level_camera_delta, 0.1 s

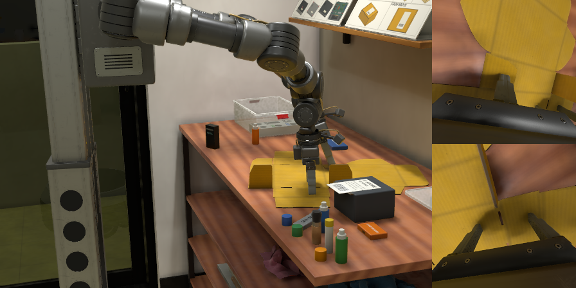R 250 611 1781, 5 100 0, -8 0 -100, 99. L 337 602 1960, 32 89 -32, -8 -31 -95, 0. Base. Camera 1406, -1 26 96, 100 3 0

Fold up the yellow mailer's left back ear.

R501514500499500499501 L503494511502500500500 B500500500
